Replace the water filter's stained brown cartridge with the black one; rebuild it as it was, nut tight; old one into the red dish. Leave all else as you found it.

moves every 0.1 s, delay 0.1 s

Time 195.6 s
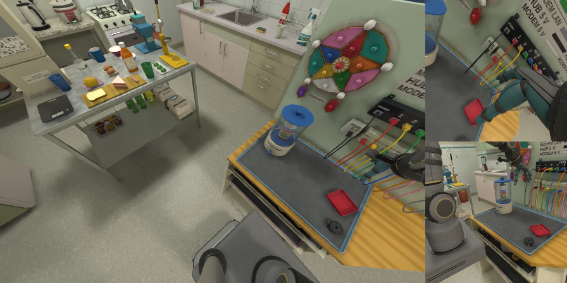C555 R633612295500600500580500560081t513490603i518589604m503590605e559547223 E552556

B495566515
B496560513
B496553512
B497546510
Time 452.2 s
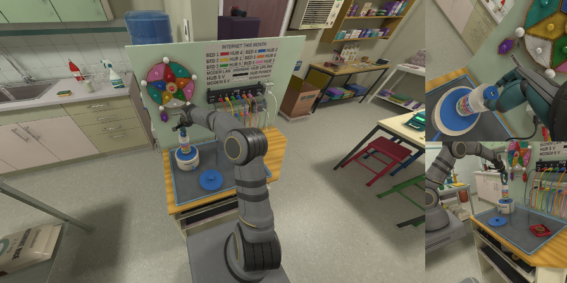C544 R465629400498600501461498592016t514519604i513558605m505537554e524567314 E482544

R498497497502571499500t500508498i501491498
R498499496500569499500t501502500i500498500m500499501
R499501496498561500500t501499500i500501500
R499501498498523500500t501498500i500501500
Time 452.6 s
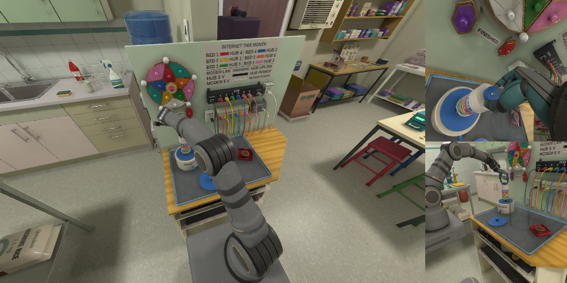C544 R464629399500600503542498591018t513518604i513560606m505537553e505570310 E482544

R500501500499479499500t501498500i500501500
R501498500501444498500t501497500i500501499
R502496500503431498500t500495500i500505499m500500502
R501494502503430499500m500500505
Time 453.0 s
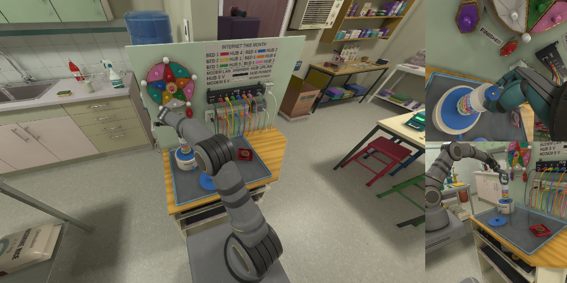C544 R464630399501600502509498600022t514515604i513563605m505536554e509567309 E482544

R502492505503432500500t499497500i500503500m500500505e557495516
R503494505502433501500m500500505
R505495504501432503500t499501500m500500504
R505499501499431502500t500506500i500495500
